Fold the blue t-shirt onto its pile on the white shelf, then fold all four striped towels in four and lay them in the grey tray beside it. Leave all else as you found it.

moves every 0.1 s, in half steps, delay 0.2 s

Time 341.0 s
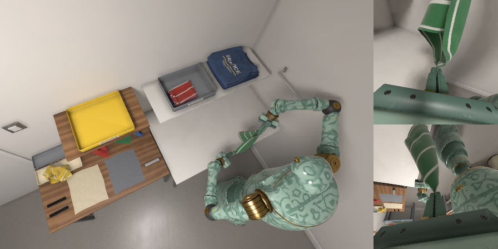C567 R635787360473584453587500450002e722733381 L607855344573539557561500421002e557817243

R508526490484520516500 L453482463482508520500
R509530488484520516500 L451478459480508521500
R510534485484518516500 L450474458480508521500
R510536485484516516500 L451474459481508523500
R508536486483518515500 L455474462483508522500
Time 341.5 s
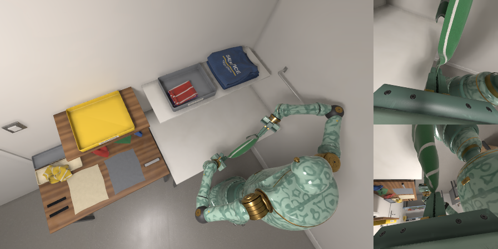C567 R637794358452571448575502433002e734744379 L593850334566561543556497417002e541804240

R507536489485518514500 L457474462482508520500
R506538487486518515500 L461476465480508521500
R506538487484518516500 L465478467480508521500
R507538489487514514500 L471478470482508517500
R507538489491510512500 L475478473484506516500
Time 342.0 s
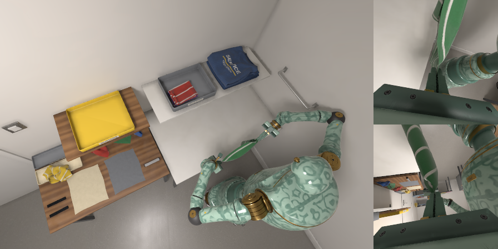C567 R639805355434555448562501422002e744755374 L581843324554580527552493415002e531790240

R505540488491508512500 L476480475486506515500
R505542488492508514500 L479478475486506515500
R506542490494508513500e513548479 L479480475486506515500
R506542490493508511500e513552474 L481480476486506515500
R504540491491508512500e510552473 L483482480486506515500
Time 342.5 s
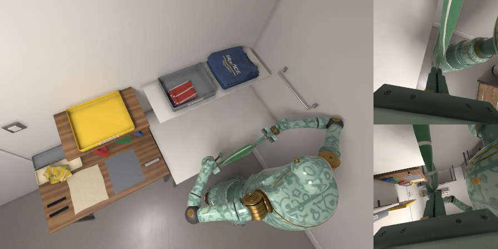C567 R640816351423541450554500416002e749766369 L574837317542590512549489413002e526783242

R503540494492508514500e509550472 L485486483486506515500
R502538496492508514500e506550471 L489490485486506515500
R501534497493508511500e504548472 L492494491487504514500
R501534497e500540477 L495500496492502510500
R501534497499502503500e496534481 L498504497
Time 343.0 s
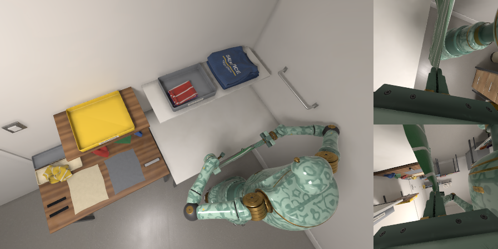C567 R641827349416527453549500413002e751780362 L569833312529596498546484413002e525779246

R500532500e495528484 L499508498
R500532500e494530485 L500514500
R500530500e494528482 L500518500
R501530502e493528483 L500522500
R501530502e494524485 L500528500
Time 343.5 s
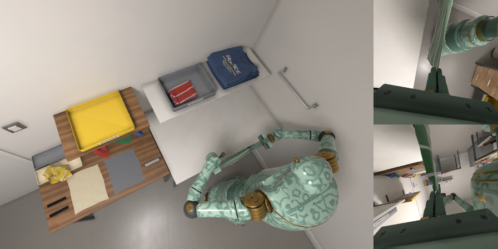C567 R641836349414524455547500412002e750789357 L569834311525597494546483413002e525780248

R500528500e493522488 L500532500
R501526502e493520488 L498536501
R501524502e491518489 L499540503
R499524503e491518489 L499544503
R498520501e491516489 L498544501
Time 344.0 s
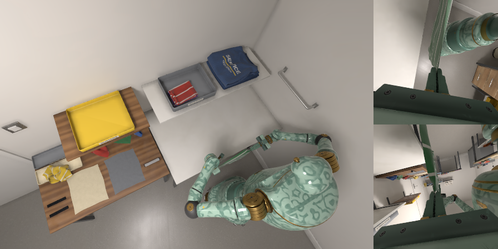C567 R641844349414524455547500412002e748796353 L569843311525597494546483413002e526784248

R500512500 L497528499
L500508500
hold
hold
hold
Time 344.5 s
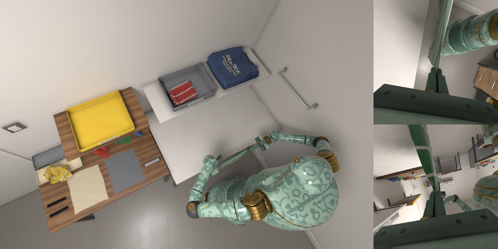C567 R641848350414524455547500412002e746799351 L568851312525597494546483413002e529788248

hold
hold
R500500500
hold
hold
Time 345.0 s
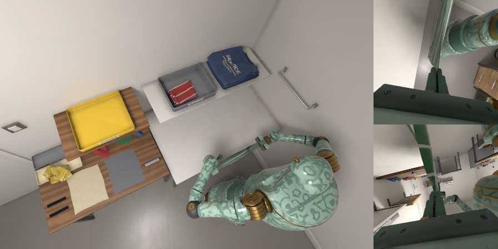C567 R641848350414524455547500412002e746799351 L569851312525597494546483413002e529788248

hold
hold
hold
hold
hold
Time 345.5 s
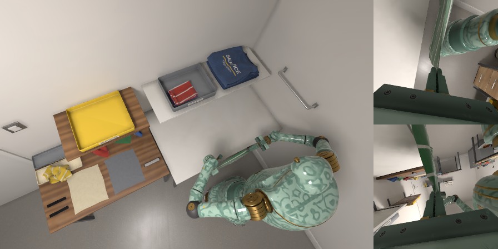C567 R641848350414524455547500412002e746799351 L569851312525597494546483413002e529788248

hold
hold
hold
hold
hold
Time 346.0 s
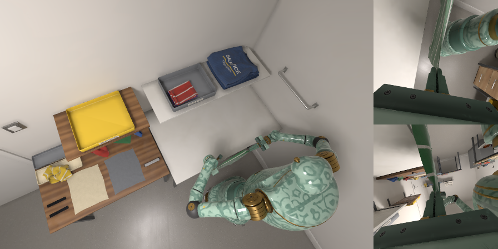C567 R641848350414524455547500412002e746799351 L569851312525597494546483413002e529788248

hold
hold
hold
hold
hold
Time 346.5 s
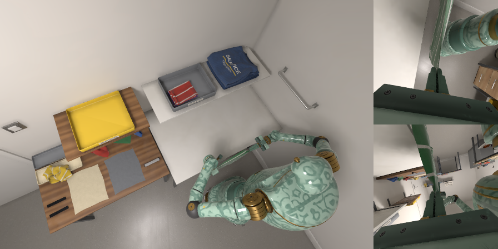C567 R641848350414524455547500412002e746799351 L569851312525597494546483413002e529788248

hold
hold
hold
B504500500
B510501500
B516502501
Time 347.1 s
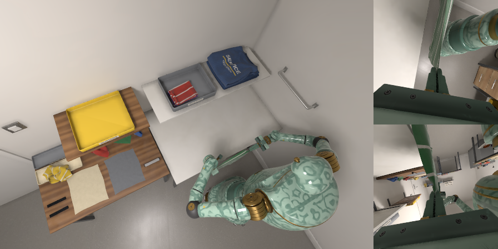C567 R641848350414524455547500412002e746799351 L569851312525597494546483413002e529788248

B521502501
B525502501
B528503501
B530503501
B530503501
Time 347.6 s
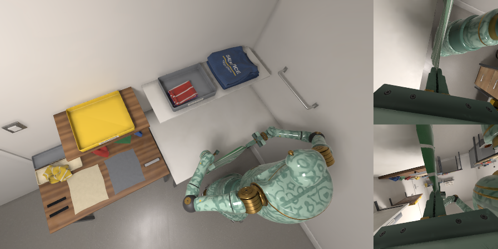C567 R635848359414524454547500412002e741799359 L563851320525597494546483413002e524788255

B528503502
B525502502
B522502501
B518502500
B512501500
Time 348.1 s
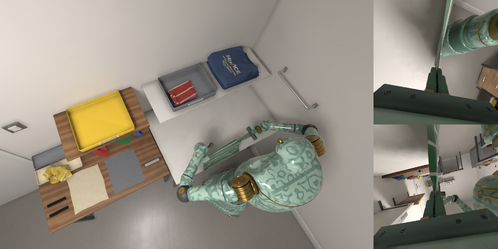C567 R626848371415524454548500412002e732799372 L554851333525597494547483413002e516788267

B506500500
hold
hold
hold
hold
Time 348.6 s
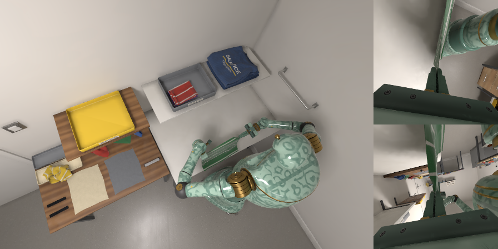C567 R624848375415524454547500412002e729799377 L552851337525597494547483413002e513788272

hold
hold
hold
hold
hold
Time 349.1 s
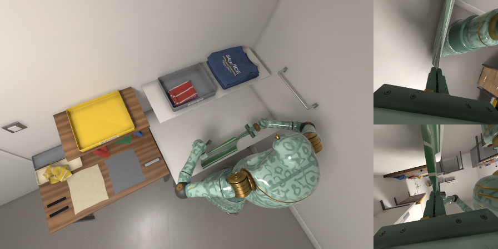C567 R624848375415524454547500412002e729799377 L552851337525597494547483413002e513788272

R493508516503500501500 L493510516504500502500
R486518531e475524494 L484520532510500506500
R484524540504502500500e471532489 L478524538513500506500
R486524536504502500500e471528489 L479522535513500506500
R487522533505502501500e469526490 L482520533513502506500
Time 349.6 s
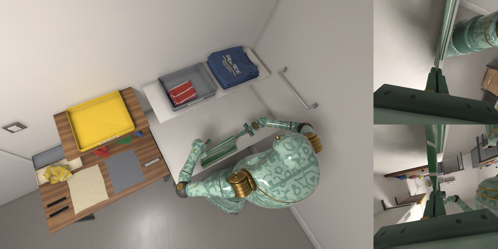C567 R622851379415524454548502412002e727802377 L550854341522597499547488413002e513790273

R486522531505502501500e468524493 L484520532514502508500
R488524530504502500500e468520498 L485522530514500508500
R487522529504502500500e468520498 L484522528513500506500
R487522526507500500500e469520495 L486522527511500507500
R489522525510500501500e468516498 L485520525511500507500
